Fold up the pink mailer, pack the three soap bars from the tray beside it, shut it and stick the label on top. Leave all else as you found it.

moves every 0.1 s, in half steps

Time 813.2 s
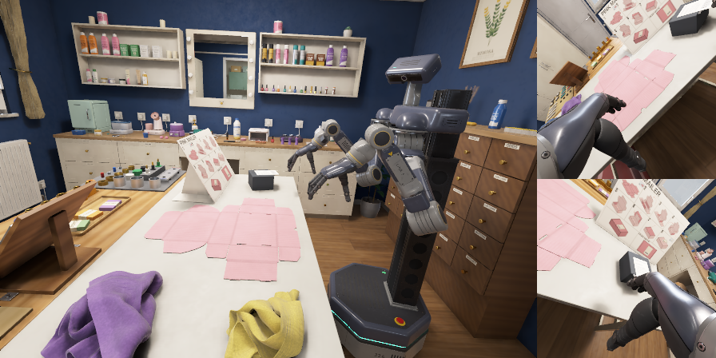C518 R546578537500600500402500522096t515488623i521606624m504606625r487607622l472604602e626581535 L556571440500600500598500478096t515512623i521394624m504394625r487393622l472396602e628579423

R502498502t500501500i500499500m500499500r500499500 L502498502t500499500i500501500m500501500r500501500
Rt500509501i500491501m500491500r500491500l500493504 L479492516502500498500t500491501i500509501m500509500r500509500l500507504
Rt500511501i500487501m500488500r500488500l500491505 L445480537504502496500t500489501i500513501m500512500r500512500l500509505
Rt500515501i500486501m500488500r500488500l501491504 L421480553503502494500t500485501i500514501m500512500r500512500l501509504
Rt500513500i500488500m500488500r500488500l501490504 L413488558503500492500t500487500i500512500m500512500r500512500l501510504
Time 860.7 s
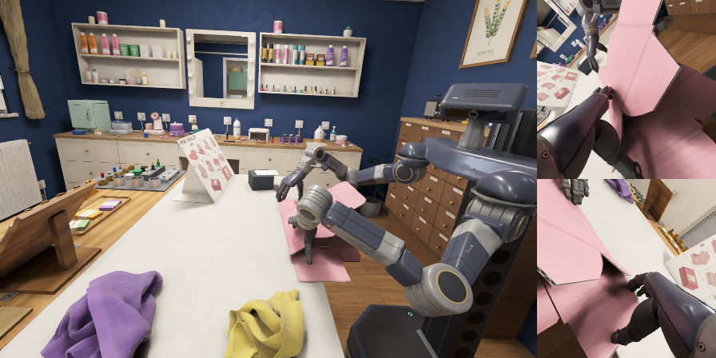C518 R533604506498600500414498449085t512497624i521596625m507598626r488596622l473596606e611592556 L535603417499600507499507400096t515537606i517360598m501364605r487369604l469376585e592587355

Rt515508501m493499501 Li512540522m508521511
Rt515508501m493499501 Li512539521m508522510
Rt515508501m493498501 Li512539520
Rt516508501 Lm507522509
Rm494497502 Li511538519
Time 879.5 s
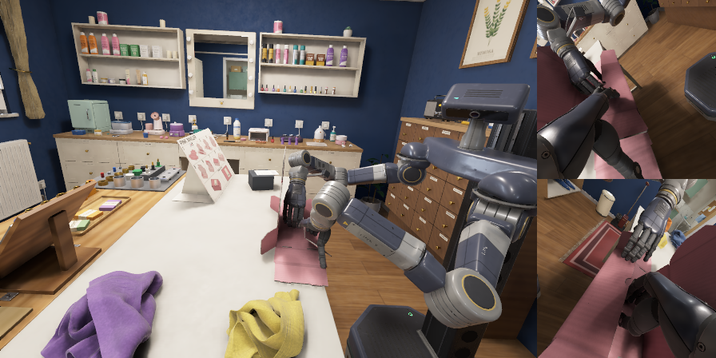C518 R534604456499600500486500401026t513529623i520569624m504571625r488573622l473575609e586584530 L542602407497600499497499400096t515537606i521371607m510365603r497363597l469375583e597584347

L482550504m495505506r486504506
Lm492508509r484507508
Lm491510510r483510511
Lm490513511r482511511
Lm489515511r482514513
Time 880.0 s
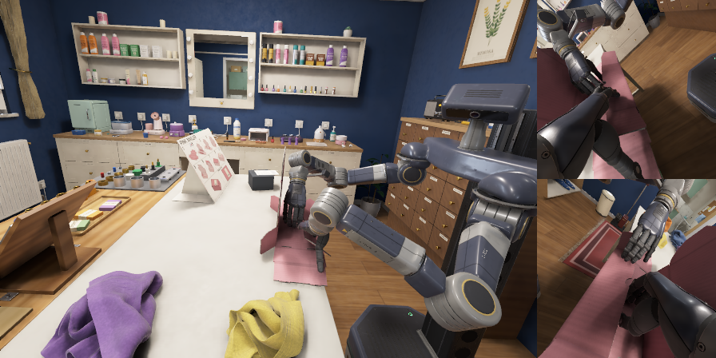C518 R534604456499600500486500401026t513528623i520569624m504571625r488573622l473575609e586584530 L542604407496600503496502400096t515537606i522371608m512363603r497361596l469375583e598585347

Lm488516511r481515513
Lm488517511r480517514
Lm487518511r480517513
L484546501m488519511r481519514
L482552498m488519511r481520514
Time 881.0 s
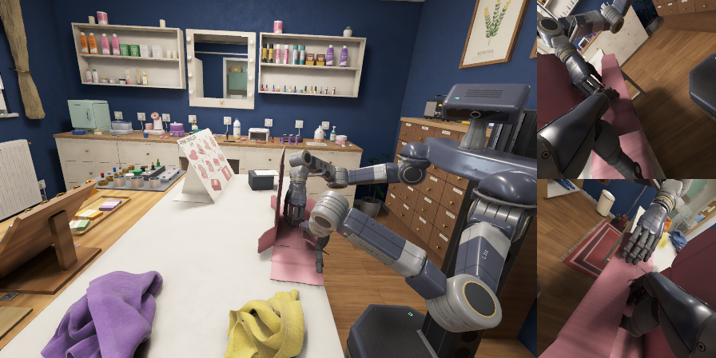C518 R534604457498600500486500401028t512527623i520570625m504571625r488573622l473575609e586584530 L542604408494600507492506400096t515537606i521371607m505365606r489363599l469375583e598587347

Lr482530517
Lm489526511r483532517
Lm492527511r486533517
Lr486534517
Lm493528511r487534517
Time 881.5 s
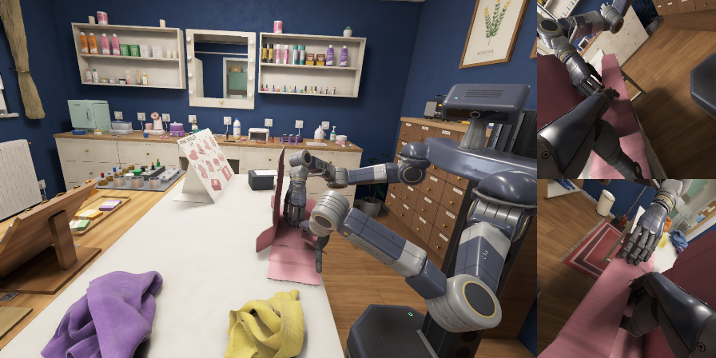C518 R534604457498600500486500401029t512527623i520570625m504571625r488573622l473575609e586584530 L542604409493600507492506401096t515537606i521371607m502367607r486364600l469375583e598587347

Lm494528511
hold
Lm495528511r488533516
hold
Lm495529511r488533516
L481546490462482483500
L485520491462488483500m496529510
L495500492466488485500r489532515e476452506
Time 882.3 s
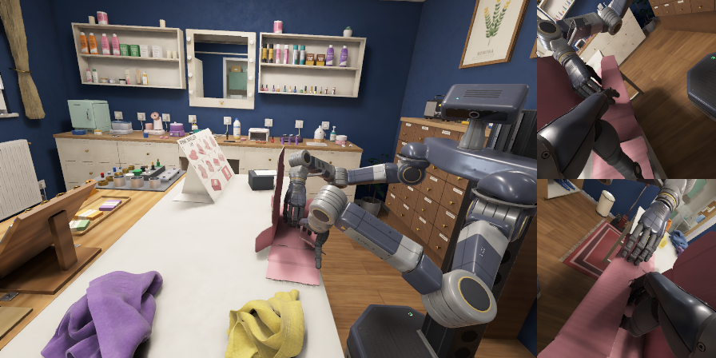C518 R534604457499600500486499401029t512527623i520571625m504572625r488573622l473575609e586584530 L542602410495600503490503401096t515537606i521371607m500382613r482370605l469375583e597586348

L511488491477484486500m497520506e493464493
L531486489491480489500m497507502r494526511e514490481
L549494489503480492500m503484496r496520507e536520473
L565502490509484493500m505477492r499509502e553538467
L573504487510488497500m506479492r499498499e561544468
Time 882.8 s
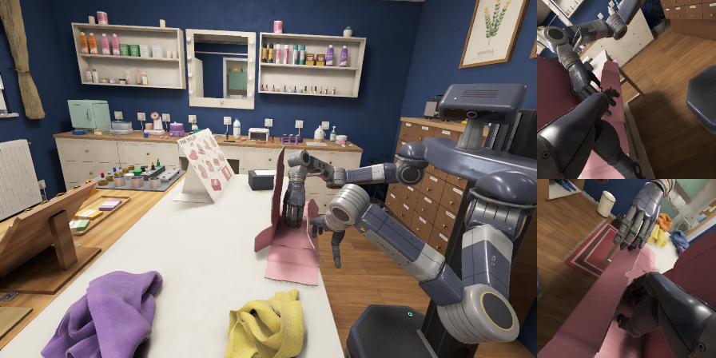C518 R533604456500600500486500401029t513526623i521570625m504571625r488573622l473575609e586584530 L554599407499600508501508400096t515537606i521371607m501377612r478396616l467375583e604588342

L572508475506490497500r500492498e566542470
L569514462502492498500r505482494l502500500e570536472
L555518445496496498500r508480491e564524474
L536518430490498497500r507485492l502501502e552504473
L519512440488500497500r504490494e534486475
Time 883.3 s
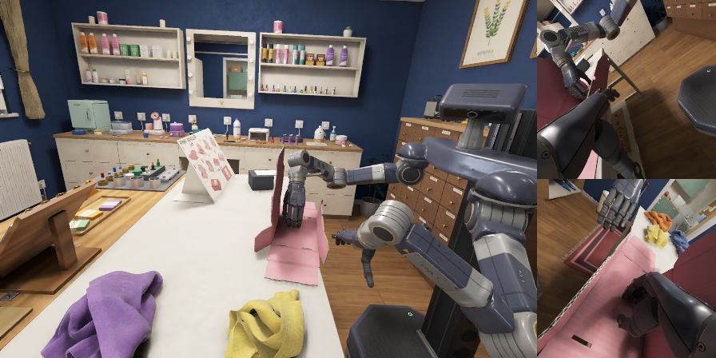C518 R533604456499600500486500401029t513526623i521570625m504571625r488573622l473575609e586584530 L568602393499600506506506400096t515537606i521371607m504370609r486373607l469375584e621595334

L507504471e515486487
Lr501497498e504494496
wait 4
L500502502
hold
hold
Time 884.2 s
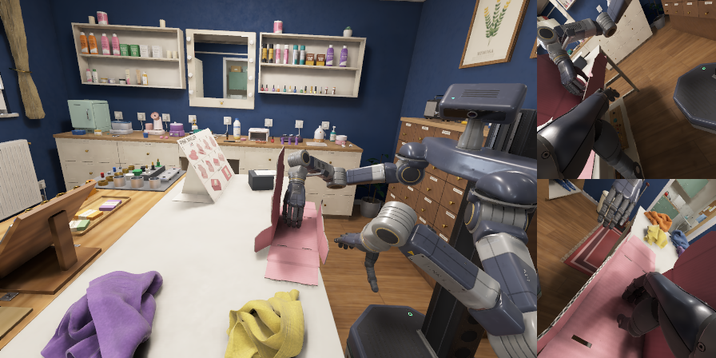C518 R533604456499600500486500401029t513526623i521570625m504571625r488573622l473575609e586584530 L569603391500600504506504400096t515537606i521371607m504370609r487369604l469375584e623594333

hold
L483508471496500500500
L463514443494502499500e499472488
L441514449496504498500e479454490
L423510475498504500500e456460504
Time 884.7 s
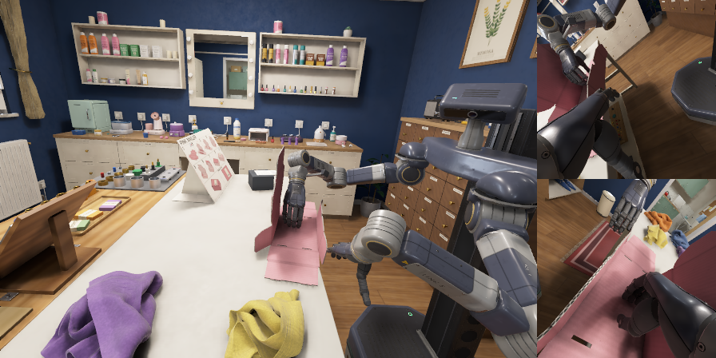C518 R533604456499600500486500401029t513526623i521570625m504571625r488573622l473575609e586584530 L559605382501600501504501400096t515537606i521371607m504370609r488369604l469375584e621588331

L416506504498506502500e436468522
L418502524498508502500e427470533
L426502545498512500500l500499499e426476543
L437504560498514500500e428480549
L461504574498514502500e444486543
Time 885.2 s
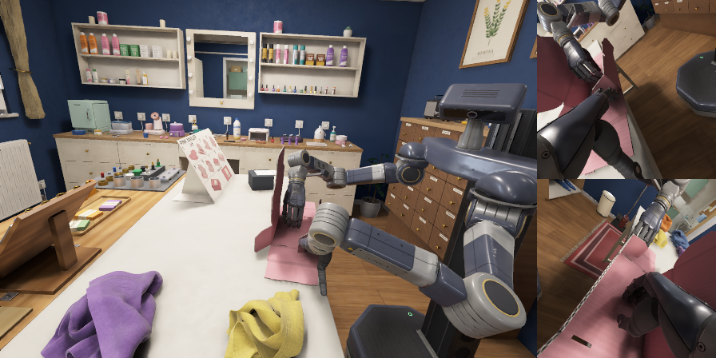C518 R533604456499600500486500401029t513526623i521570625m504571625r488573622l473575609e586584530 L541606390501600500495500400096t515537606i521371607m504370609r487369604l469375583e602581341

L483504582500512502500e461496536
L499504574m500499499e474502526
L503506558
L503504508i502497498
L498498458i502497498
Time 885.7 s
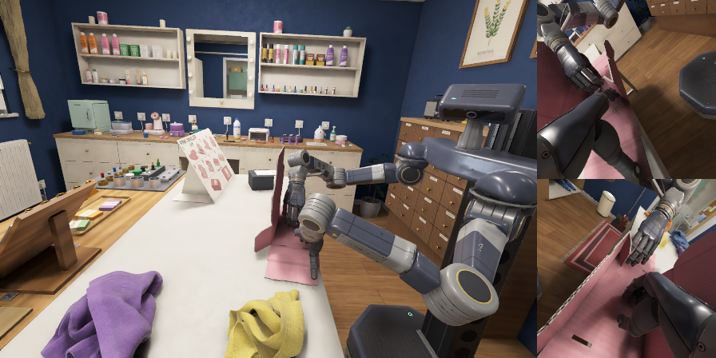C518 R533604456499600500486500401029t513526623i521570625m504571625r488573622l473575609e586584530 L539607402500600500490500401096t515537606i520370607m504370608r488369604l469375583e596581346

L496494432500496500500
L494492430500492500500
L483486429496486500500e512478481
L473482430490478499500i500501501e505466486
L465480443486474499500i499501501e497464494
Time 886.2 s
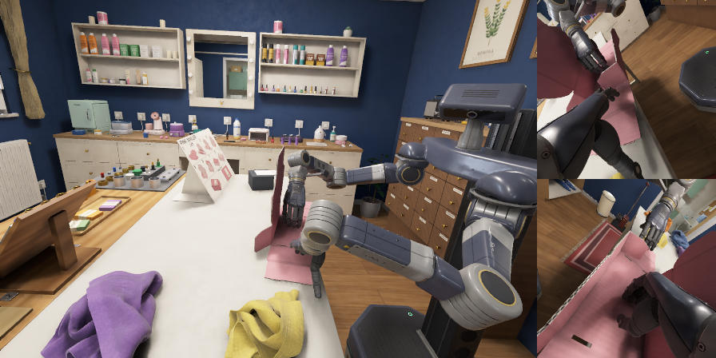C518 R533604456499600500486500401029t513526623i521570625m504571625r488573622l473575609e586584530 L534604383501600496503496400096t515537606i522369607m504370608r488369604l469375583e600577341

L460482457486472499500
L457482472484472499500
L452484484484472497500
L441488493484474497500
R503524506 L432490498486476497500
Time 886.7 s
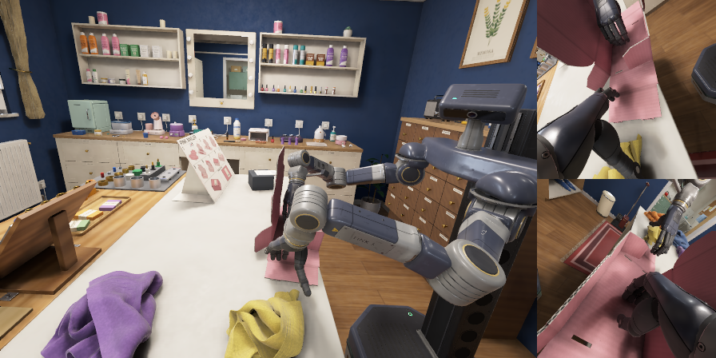C518 R533604456499600500486500401029t513526623i521570625m504571625r488573622l473575609e586584530 L520600377506598483528482406096t515537606i521370607m504370608r488369604l469375583e594568346

R503518506 L430498504492486499500
R503512506 L430506508496496500500
R503502506 L443514509
R503494506 L467524509
R504488504 L492526505
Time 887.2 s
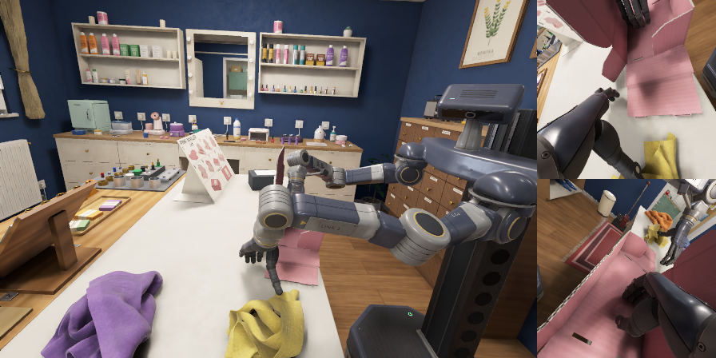C518 R533604457500600501486501401034t515523624i521571625m504572625r488573622l473575609e585583530 L506603378507598481532479407096t515537606i521370607m504370608r488369604l469375583e582561364

Rt500498500i500501500 L516516499
R504494500 L533504493500498502500e527518447
L547502490500492500500
L551500491500488500500
L552500493500486500500
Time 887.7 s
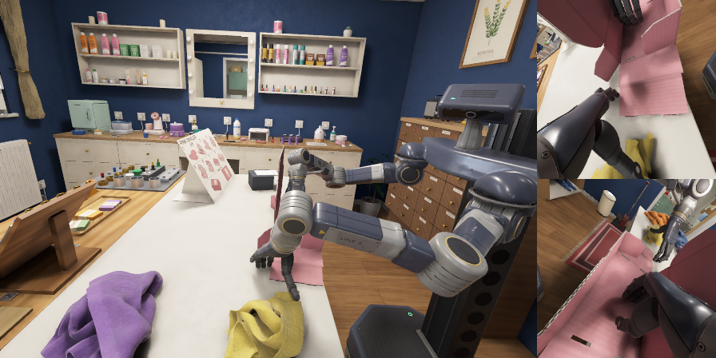C518 R534602457500600501486501401035t514522624i521572625m504572625r488573622l473575609e585583530 L516605376507598481538479410096t515537606i521370607m504369608r488369604l469375583e591566350

L548500494500486500500
L542500494500488498500
R500500504 L524496498502492498500
R497502508500496500500 L494486501502500500500m501501501
R495506511500494500500 L470480503504508502500
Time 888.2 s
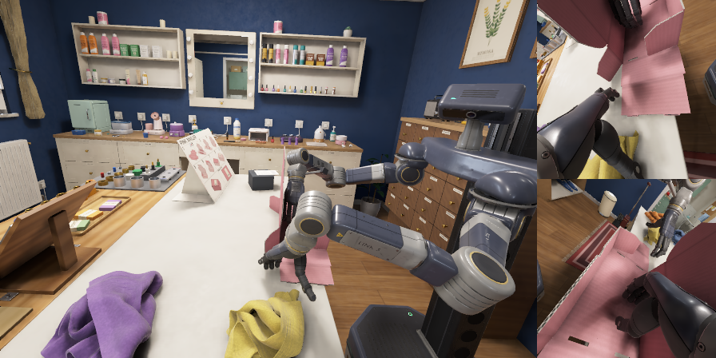C518 R533603458500600501488501401035t514522624i521572625m504572625r488573622l473575609e585583530 L520603375509598482543481412096t515537606i521370607m504370608r488369604l469375583e597569343

R497512506 L460482504508520503500
R500516502 L468490501511522505500
R502518502 L484496501506514503500m499499500
R502522502m500501500
Rt501500500
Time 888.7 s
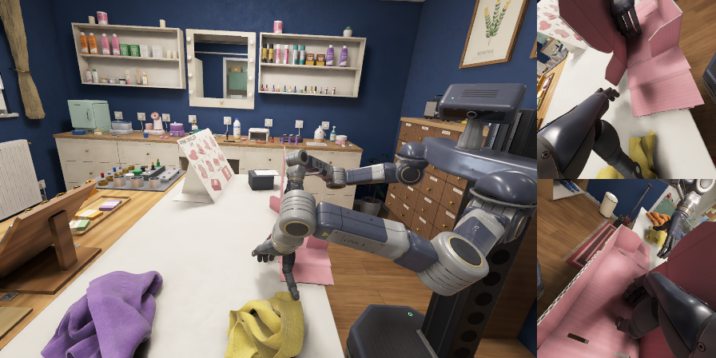C518 R533604458500600500489500401035t514521624i521572625m504571625r488573622l473575609e586584530 L515601375505599487533487406096t515537606i521370607m504369608r488369604l469375583e591566350

hold
Ri501501501m500502501
hold
L494500503
Rt501501501 L476500506496500498500
Ri501502501 L461500512494502499500
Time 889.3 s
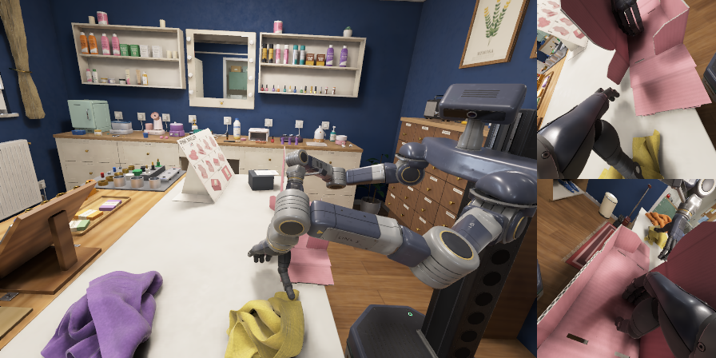C518 R532604458500600500489500401036t515521624i521571625m504572625r488573622l473575609e586584530 L511601376505599486532485407096t515537606i521370607m504369608r488369604l469375583e588565353

Rt502502501 L458500522496504498500
Ri500503501 L465500529496504500500
Rm500502500 L475502538498504500500
L486504545498506500500
L497504553500508500500
